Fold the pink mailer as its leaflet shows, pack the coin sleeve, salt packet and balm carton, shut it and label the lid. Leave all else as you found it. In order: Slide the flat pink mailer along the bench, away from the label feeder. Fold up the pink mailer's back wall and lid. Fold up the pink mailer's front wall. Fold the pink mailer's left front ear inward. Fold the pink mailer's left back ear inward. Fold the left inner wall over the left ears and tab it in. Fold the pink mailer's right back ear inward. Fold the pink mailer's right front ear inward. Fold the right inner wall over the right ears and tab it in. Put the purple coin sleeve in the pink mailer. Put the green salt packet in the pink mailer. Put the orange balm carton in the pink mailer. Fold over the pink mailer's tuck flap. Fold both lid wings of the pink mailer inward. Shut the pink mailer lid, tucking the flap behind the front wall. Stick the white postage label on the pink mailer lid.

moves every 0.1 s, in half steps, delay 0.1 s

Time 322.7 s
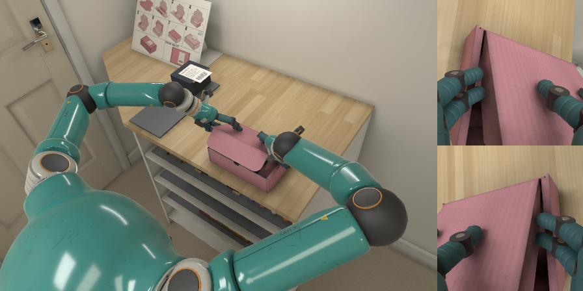C547 R530704431493577564568550447058t500461645i512536646m488535646e559631329 L497704455564576511572446457057t500538646i512463647m488465647e385669460

hold
Rt500503500m500500501 Lm500499500
R504502499
R509500493m500501500 L500504500
R518496489 L500506500m500498501
R525490484t500503500m500503500
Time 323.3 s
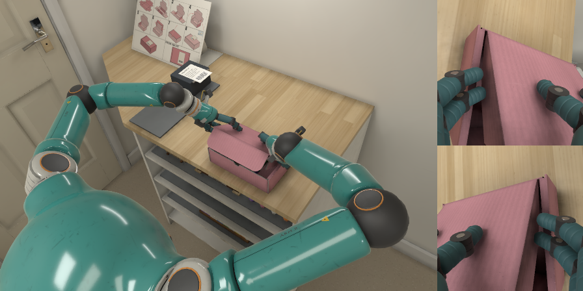C547 R531704430493577564568550447056t500462646i512536646m488534647e559631328 L497704455564576511572446457056t500538646i512463647m488466646e385669460

R514474476493514505500 Lm500496501
R495450469478542512500t500499500
R478438464466562519500e469438513 Lt500498499m500495500
R470440462462570522500
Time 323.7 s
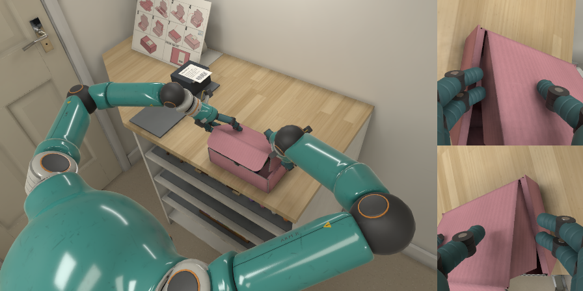C547 R533696424500583556553548430056t500463646i512537646m488536647e559627324 L497704455564576511572446457056t500538646i512463647m488466646e385669460

R466452474462572522500 Lm500494501
R459466493462574522500
R449482512463576524500 Lm500494501
R442498531468576523500e441482593 Lm500493501
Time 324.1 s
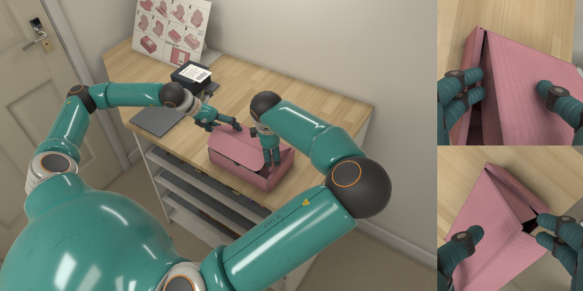C547 R525687419508595529499529404057t500462645i512537646m488536647e550616333 L497704455564576511572446457056t500537645i512463647m488465646e385669460

R440512542472574523500e438496599
R442524551472574523500
R458528541483558515500 Lm500492501
R480526521502526500500
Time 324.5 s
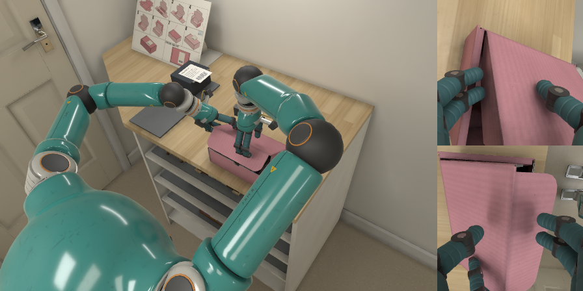C547 R512691428500600505445504417057t500462645i512537646m488536647e538615354 L497704455564576511572446457056t500537645i512463647m488465646e385669460

R499522506514506490500 Lm500491501
R505520505516500491500 Lt500499501
R509520508509500493500 Lm500491501
R510522512 Lt500501501
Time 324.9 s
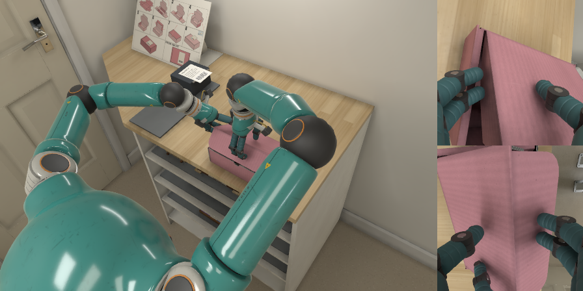C547 R511695430505599512440513421057t500462645i512537646m488537647e536616356 L497704455564576511572446457056t500537645i512463647m488465647e385669460

R511524516498500502500 Lt500501500m500490501
R513524517495498505500
R510524514500498500500i500499501
R503526505510500492500 Lm500490500
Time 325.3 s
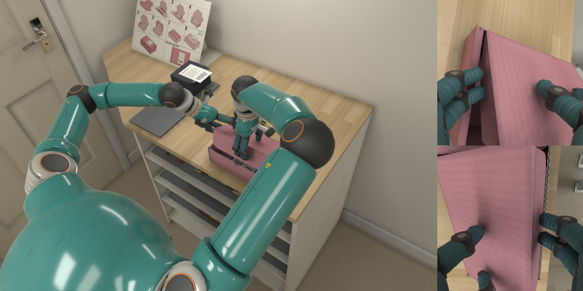C547 R514699432504599511440511421059t500462645i512538646m488538647e536619359 L497704455564576511572446457056t500538646i512463647m488465647e385669460

R498526498514500488500 Lm500489500
R497524493514500490500i500497500m500498499
R497524493512500492500m500497499
R497524493509500493500i500496499
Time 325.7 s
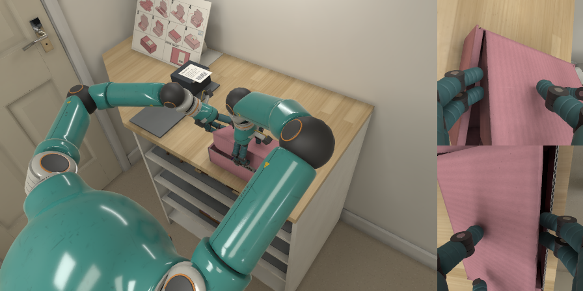C547 R513704432511597520441523423059t500462645i512538647m488538646e536618358 L497704455564576511572446457057t500538646i512463647m488464647e385669460

R495524493507500495500i500496500m500497500e489492502 Lm500489500
R497522493505500495500t500503500i500498500m500498500
R499516496t500507500i500496500m500496500
R500512498i500497499 Lm500488501
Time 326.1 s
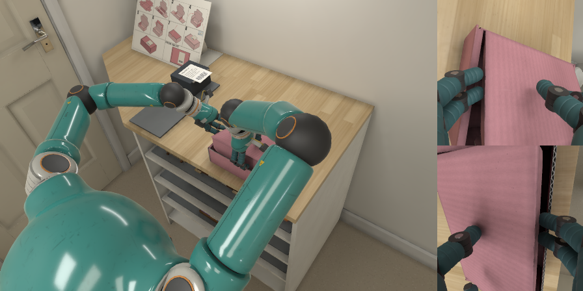C547 R512706431516595526442530424061t500460645i512538647m488538646e534615358 L497704455564576511572446457057t500538646i512463647m488464646e385669460

hold
hold
R497506493487500506500t500504500i500498500m500498500 L495506505t500491500i500509500m500497501
R492502488476500512500t500499500i500500501m500500499 L493504507t500498500i500502500m500501500
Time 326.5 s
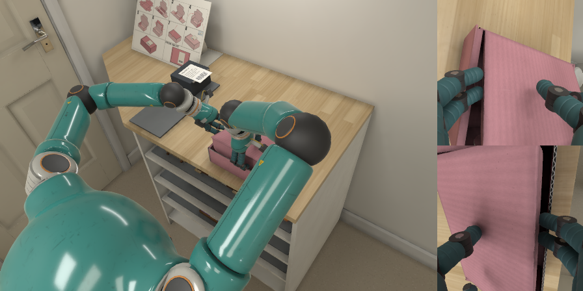C547 R512706431516595526442530424060t500460645i512538646m488537646e533615358 L497704455564576511572446457057t500538646i512463647m488464647e385669460

R487504483471502515500t500501500m500501500 L492500509t500495499i500503499m500503499
R483506481473502516500t500502500i500499500m500499500 L490494508t500495498i500503499m500504499
R487514483482500511500t500507500i500497499m500498500 L490488510i500504499
R492522488t500510500i500495499m500495500 L489484516503500505500t500492498i500507499m500508499
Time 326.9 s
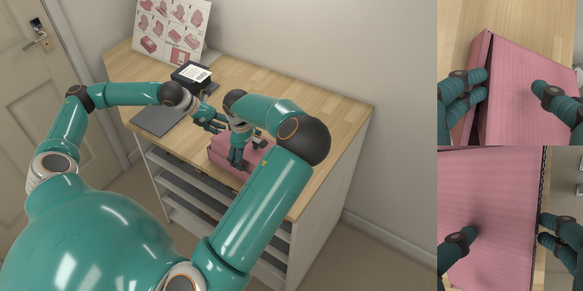C547 R509706428507599509439512422065t500455645i512538647m488538646e534618359 L495703457564576511572446457046t500531645i512468646m488467646e384669460

R495522493t500510499i500495499m500495499 L487490551520502524500t500493499i500507499
R497524493t500511499i500494499m500494499 L483500588539504545500m500507500
R497524495t500509500i500495500m500496500 L482504604545506555500t500502502i500501501m500500501
R499520496t500506500i500497500m500498500 L481506608547506557500t500502502m500499501
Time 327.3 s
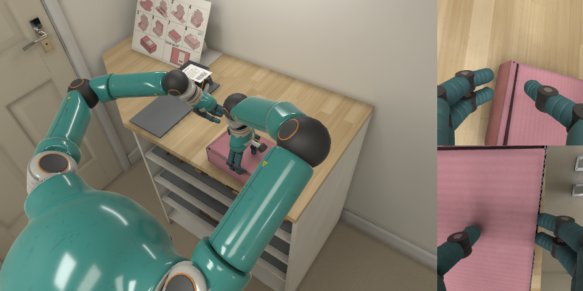C547 R509709427506599508439510422058t500459645i512535646m488534646e535620360 L491702470546585525580472447031t500523643i512475645m488475645e388664461

R501522496 L479506608549504557500t500503502
R500524498t500504500i500499500m500500501 L479506608549504557500
Rt500503500 L479508608549506557500
R500520498 L479510610549506557500
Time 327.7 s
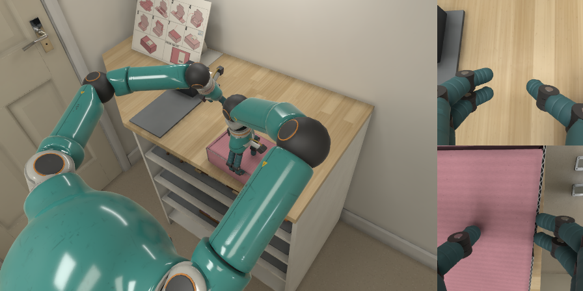C547 R508710427506599508439511422059t500459645i512535646m488534646e535620361 L486703493512583554578526444036t500527646i512474646m488474646e402658460

R500510498i500500501m500500501 L479510610549506557500
R504494499496496501500t500503500 L479512608549506555500
R518468503496474501500 L477520610549506555500
R531446507496448499500t500500501i500503500m500504499 L478526602548508553500
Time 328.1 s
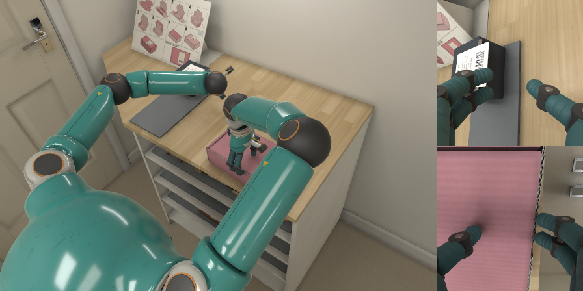C547 R509709426506600507441509419057t500461645i512536647m488535647e535621361 L480705518484558580555572459036t500527646i512474646m488474646e415658458

R543452511496426499500m500504500 L487518563531506534500
R549472512496416497500t500499500e522516490 L496508522
R553484513496412497500i500501500e520518491
R553486513496410497500
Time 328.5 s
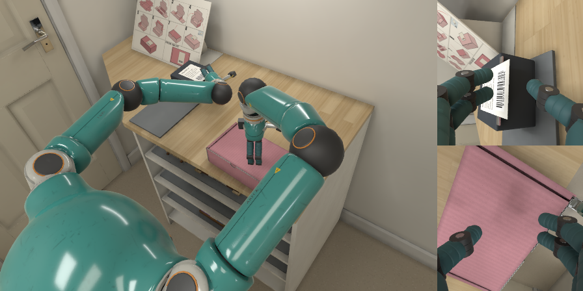C547 R518700429503600506492506400061t500460646i512538646m488538647e540622357 L478706529476539589538588472036t500527646i512474646m488474646e422663455

R553488511494410497500
R553486513494410497500
R553486513496410497500
R547488512496416497500
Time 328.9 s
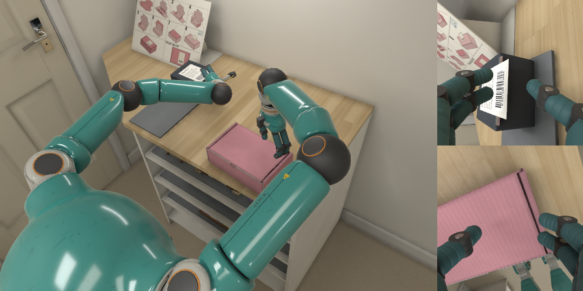C547 R530697431502600503556502417061t500460645i512538646m488538647e543628356 L478707529476539589538588472036t500527646i512474646m488474646e422663455

R529492507498448498500
R510498504
hold
R498500500500500500500
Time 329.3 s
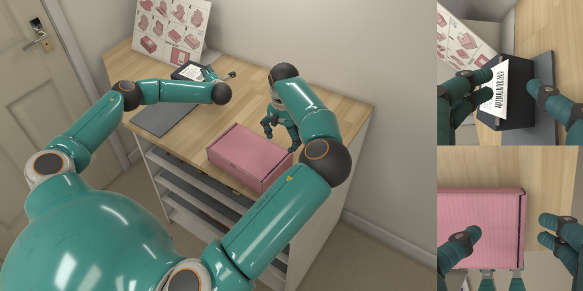C547 R535696433502600503579500438061t500460645i512538646m488538647e545631357 L477707529476539589538588472036t500527646i512474646m488474646e422663455

Rt500504500i500496500m500496500 L498500502
Rt500512500i500488500m500488500 L488500508
Rt500512500i500488500m500488500 L479498515
Rt500512500i500488500m500488500 L475498518
Rt500512500i500488500m500487500 L475498518
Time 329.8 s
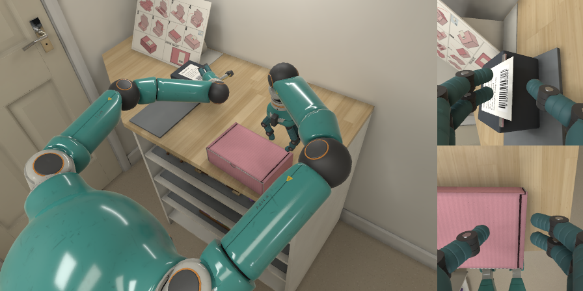C547 R535695432502600503579500438041t500470645i512529647m488529647e545631357 L475707531477539589538588472036t500527646i512474646m488474646e420663456

Rt500512500i500488500m500487500 L482496513
Rt500512500i500488500m500487500 L488494508
Rt500502499i500498499m500497499
Rt500507498i500494499m500494498 L500500502
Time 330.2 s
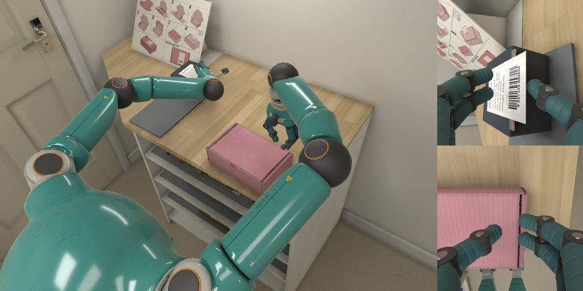C547 R535695432502600503579500438014t500484645i512515647m488514647e545631357 L471706534476539589538588472036t500527646i512474646m488474646e417662457

Rt500501500i500499500m500498499
Rt500507499i500495499m500494499
Rt500510496i500492497m500491497
Rt500501500i500499500m500500501
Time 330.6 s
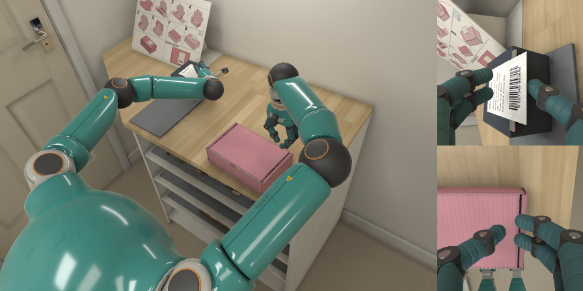C547 R535695432502600503579500438006t500488644i512512646m488510646e545631357 L471706534476539589538588472036t500527646i512474646m488474646e417662457

Rt500497502i500502502 Lt500495500i500505500m500504500
Rt500497502i500503501m500502501
Rt500497502i500501501m500502501 Lt500495500m500504500
Rt500500501i500499500 Lt500495500i500505500m500504500
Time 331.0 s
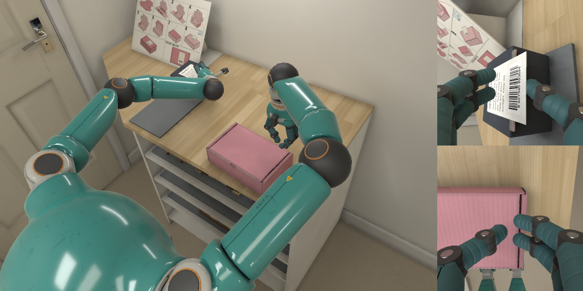C547 R535695432502600503579500438005t500488645i512512646m488510646e545631357 L471706534476539589538588472028t500523646i512478646m488477646e417662457

Lt500495500i500505500m500504500
Lt500495500m500504500
Lt500495500i500505500m500504500
Lt500495500i500505500m500504500
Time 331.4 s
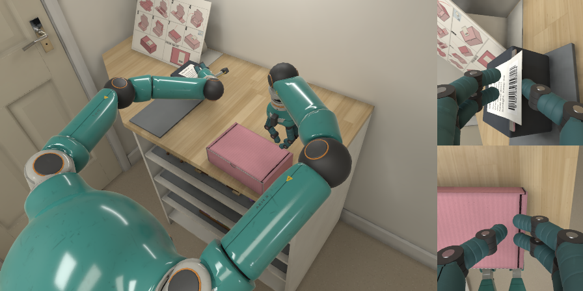C547 R535695432502600503579500438005t500488646i512511646m488511647e545631357 L471706534476539589538588472018t500517646i512482646m488481646e417662457

Lt500495500m500504500
Lt500495500i500505500m500504500
Lt500495500i500505500m500504500
Lt500495500i500505500m500504500
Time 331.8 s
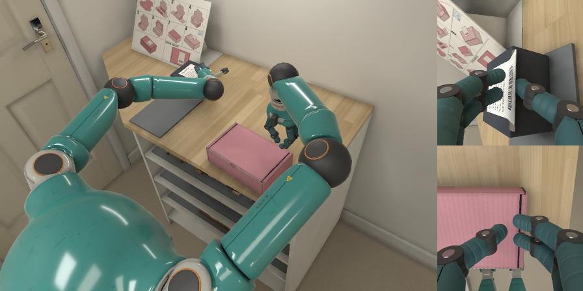C547 R535695432502600503579500438005t500488646i512511646m488511647e545631357 L471706534476539589538588472008t500511646i512488647m488486646e417662457

Lt500495500i500505500m500504500
Lt500496500i500505500m500504500
Li500505500m500504500
Lt500499500i500500499m500504501
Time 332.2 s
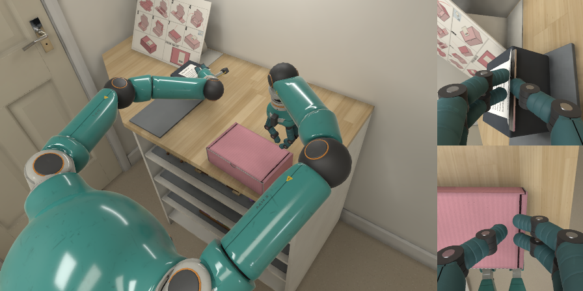C547 R535695432502600503579500438005t500488646i512511646m488511647e545631357 L471706534476539589538588472000t500507646i512492647m488490646e417662457

Li500499499m500504500
Lt500497499i500502499m500501500
Lt500493497i500507498m500503498
L500498500t500488494i500511497m500507496
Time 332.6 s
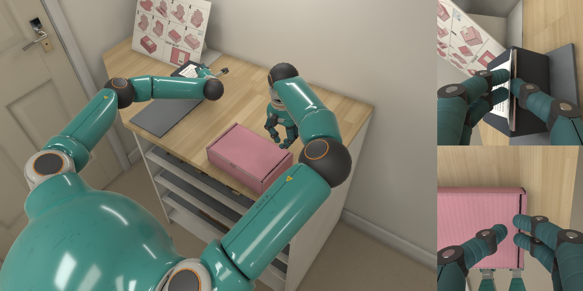C547 R535695432502600503579500438005t500488646i512511646m488511647e545631357 L471706534476539589538588472000t500507646i512492647m488492647e417662457

L500494500t500486492i500512495m500510495
L502488498t500486493
L505484495
L510478492
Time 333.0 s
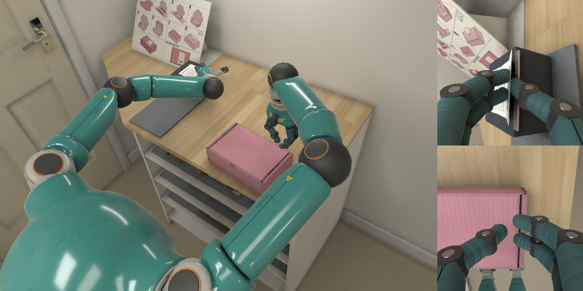C547 R535695433502600503579500438005t500488646i512511646m488511647e545631357 L471704534476539589538588472000t500506645i512494647m488493646e417661457

L514470490
L518464489
L525462484
L533456473
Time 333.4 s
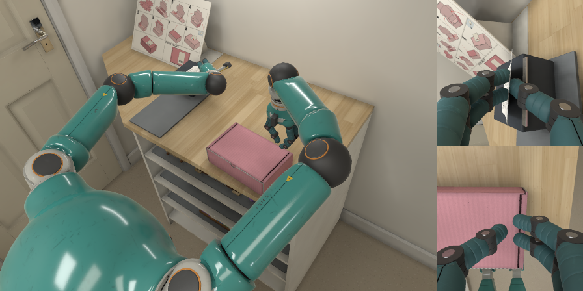C547 R535695432502600503579500438005t500488646i512511646m488511647e545631357 L475697531477539589538588472000t500506645i512494647m488493646e418658457

L546448455500508500500
L553446438500522500500
R500500500 L547466419498536500500
L539486403496544501500
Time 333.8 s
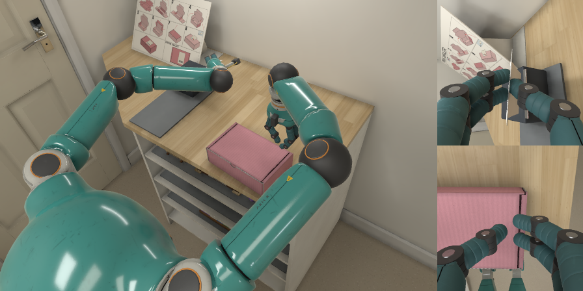C547 R535696432502600503579500438005t500488646i512511646m488511647e545631357 L485687520487539591535588467000t500506645i512494647m488493646e420652456

L536496399494548501500
L536500397494550499500
L537502395494552499500
L536500397494550499500e469482503
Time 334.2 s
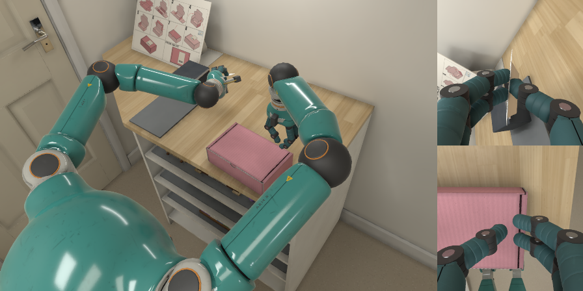C547 R535696433502600503579500438005t500488646i512511646m488511647e545631357 L494686498520542588520587454000t500506645i512494647m488493646e410648458

L538500399494550499500
L534502398494552499500
L526504397494552499500
L516506395494552499500
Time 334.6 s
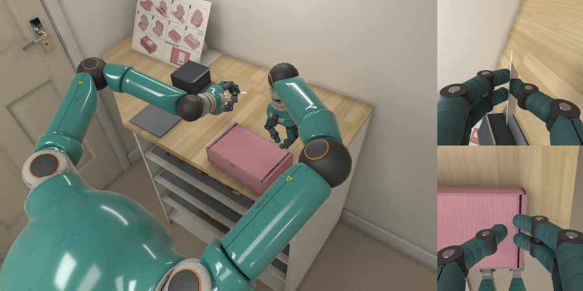C547 R535696432502600503579500438005t500488646i512511646m488511647e544631357 L502686475552545573501585447000t500506645i512494647m488493646e404645459

L510508394494554501500
L508508394494556501500
L508508394494556499500e465496502
L510510396494554499500e475498502
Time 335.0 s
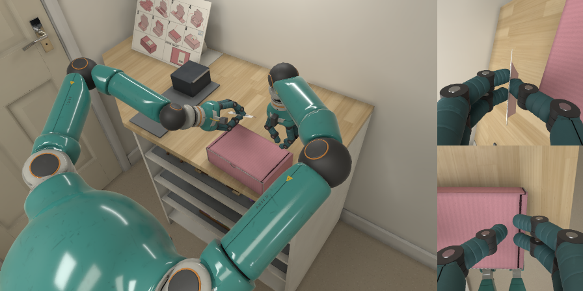C547 R535696433502600503579500438005t500488646i512511646m488511647e544631357 L505688452576548545479582447000t500506645i512494647m488493646e396645459

L514512397494554499500e490502500
L515512411496548499500e500500500
L511506449498528500500e506500499
Re498496500
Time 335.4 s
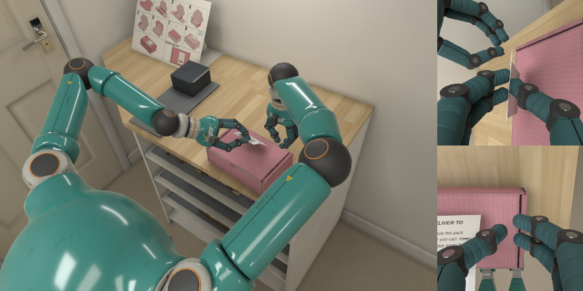C547 R535695433502600503579500438005t500488646i512511646m488511647e544630357 L508690431587548514462581456000t500506645i512494647m488493646e394645459

hold
hold
Lt500488494i500512495
hold
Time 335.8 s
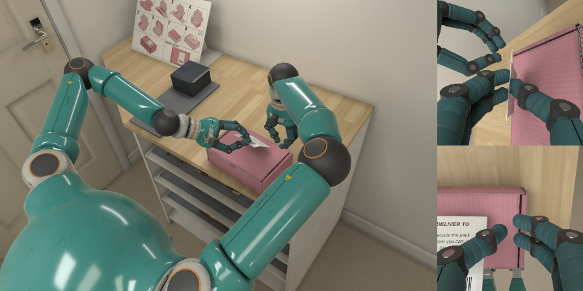C547 R535696432502600503579500438005t500488646i512511646m488511647e544630357 L508690430587548512461581456000t500506645i512494647m488493646e394645459

R486504512500502500500 L500516500500498500500
R465508526500506500500 L498538500500496500500
R453512535500508500500 L496548499
R451514536500508500500 L496542499
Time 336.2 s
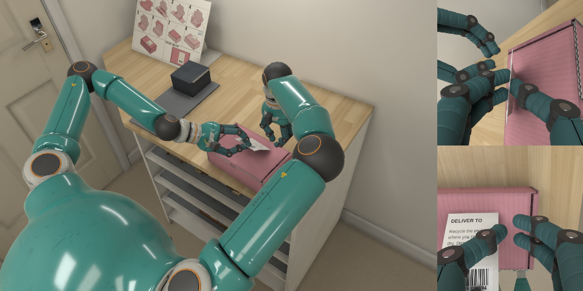C547 R530697436502600503577500436005t500488646i512511646m488511647e542631360 L508696430587548514462581455000t500506645i512494647m488493646e395648460

R457524535 L498534498
R464534530 L498528498
R476540520 L498522500
R490540508 L500514500
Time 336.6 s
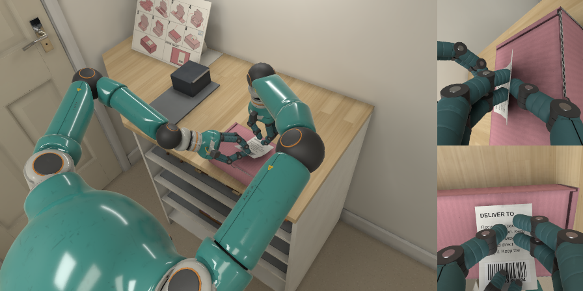C547 R522703443502600503575500434005t500488646i512511646m488511647e535634368 L508703430587548514462581455000t500506645i512494647m488493646e395654460

R500536500
R500530498 L500502498
R500522500
R500522500t500499500
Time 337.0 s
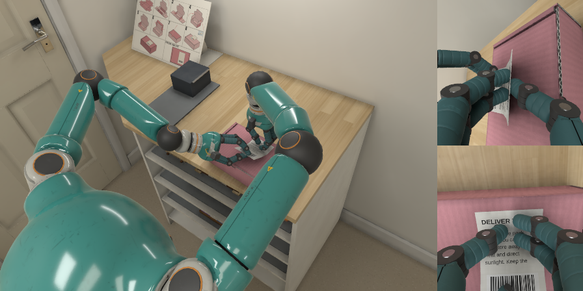C547 R521709444502600503575501434005t500489645i512511646m488511646e535638370 L508704430587548514462581455000t500506645i512494647m488493646e396656461

R502520500t500498500
hold
R502518500498500500500
Rt500498501
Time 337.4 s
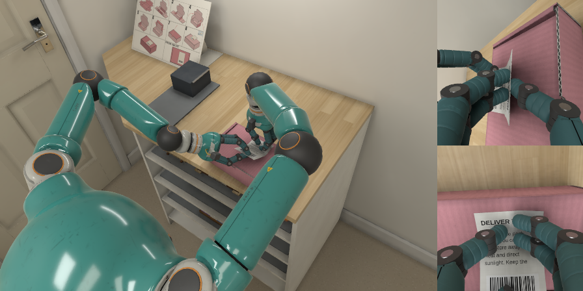C547 R521709444502600503575501434005t500489645i512511646m488511646e535638370 L508704430587548514462581455000t500506646i512494647m488493646e396656460

R500518500t500501500i500499500m500499500 Lt500489495i500511495m500508497
R500526500t500505498i500497499m500496499 L500498500t500495498i500505498m500503499
R500534500 Lt500501500i500499500m500499500
R502536498i500497499 Lt500502500i500498500m500498500
Rt500503499i500497500m500497500 Lt500503500i500497500m500497500
